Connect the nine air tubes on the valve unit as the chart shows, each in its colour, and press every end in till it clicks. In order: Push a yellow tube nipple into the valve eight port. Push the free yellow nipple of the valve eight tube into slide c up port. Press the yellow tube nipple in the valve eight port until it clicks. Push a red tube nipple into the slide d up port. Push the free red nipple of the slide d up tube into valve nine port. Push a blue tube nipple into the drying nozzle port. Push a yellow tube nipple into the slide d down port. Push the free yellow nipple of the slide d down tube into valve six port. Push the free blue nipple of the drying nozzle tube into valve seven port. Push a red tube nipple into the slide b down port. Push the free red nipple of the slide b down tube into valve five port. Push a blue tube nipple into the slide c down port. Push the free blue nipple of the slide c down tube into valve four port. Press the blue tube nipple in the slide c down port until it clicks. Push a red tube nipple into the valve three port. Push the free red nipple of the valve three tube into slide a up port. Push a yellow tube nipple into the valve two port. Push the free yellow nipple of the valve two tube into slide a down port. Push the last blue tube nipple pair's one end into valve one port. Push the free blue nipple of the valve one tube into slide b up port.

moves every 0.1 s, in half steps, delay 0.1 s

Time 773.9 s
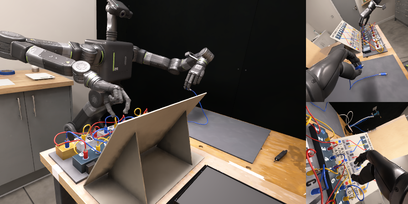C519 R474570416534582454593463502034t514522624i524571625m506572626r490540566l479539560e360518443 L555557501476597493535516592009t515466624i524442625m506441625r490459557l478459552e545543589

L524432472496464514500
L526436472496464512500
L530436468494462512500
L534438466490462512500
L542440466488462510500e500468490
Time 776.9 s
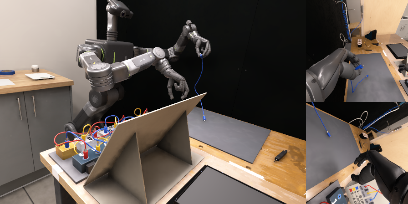C519 R539565471506596472599490489034t514522624i524571625m506572626r490540566l479539560e452540434 L574516536488584446409513540009t515466624i524443625m506441625r490458556l478458551e542525634

R573538563506502508500 L464496516504494506500
R569540559506502506500 L466496514502494506500
R561538551506502506500 L470498512502494504500
R550534541506502504500 L472498510502496504500
R540526534506502502500 L482496506502498502500
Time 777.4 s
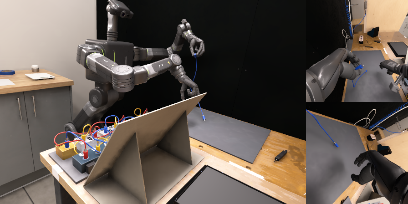C519 R556575487498597477599498486034t514522624i524571625m506572626r490540566l479539560e471543450 L567516540488584447407508535009t515466624i524443625m506441625r490458556l478458551e541524638

R530518526504500502500 L490496500
R516508514
hold
hold
hold
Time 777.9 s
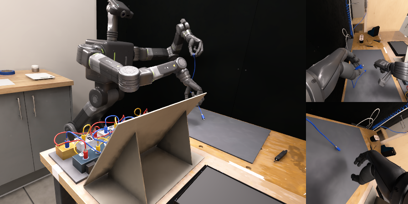C519 R562579492497598479599500486034t514522624i524571625m506572626r490540566l479539560e477545457 L565516541487584448406507534009t515466624i524443625m506441625r490458556l478458551e540524638

hold
hold
R496498496 L494496498
hold
hold
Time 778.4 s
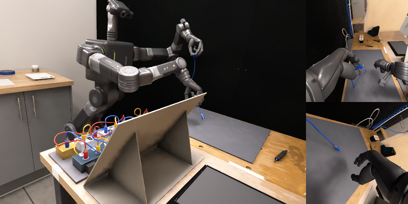C519 R562579491497598479599500486034t514522624i524571625m506572626r490540566l479539560e477545457 L565516541487584448406507534009t515466624i524443625m506441625r490458556l478458551e540524638

hold
hold
R522508518498492492500e508500512 Lt502491497m500504497r500499500
R546520537496482484500e516506526 L496498498
R567530553494474480500
